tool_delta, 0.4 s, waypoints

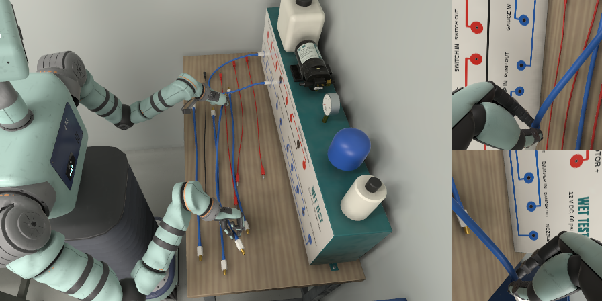R 31 880 312, 23 82 -53, 94 -4 34, 1, tips 14 29 105, 16 47 106, 5 38 53. L -12 880 829, 17 82 55, -97 4 23, 0, tips 13 -33 104, 13 -50 105, 6 -38 53. Base. Camera 1011, 0 82 57, 100 0 0

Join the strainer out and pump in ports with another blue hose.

R502524445484502472499t500513496i500486495m500500500 L500474446516502528500t501490497i502511496m500500500 B500500500
